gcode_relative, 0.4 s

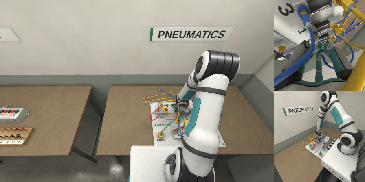R 505 -245 113, 20 -55 -81, 28 -76 58, 7, tips 0 -7 140, 9 -2 145, 10 8 145, -11 10 144, -10 -2 145. Base. Camera 19 186 933, 64 0 -77, 0 -100 0

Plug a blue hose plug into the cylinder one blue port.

G91 G1 X0.7 Y-1.2 Z-3.7 A0.6 B0.6 C0.1 S35.9
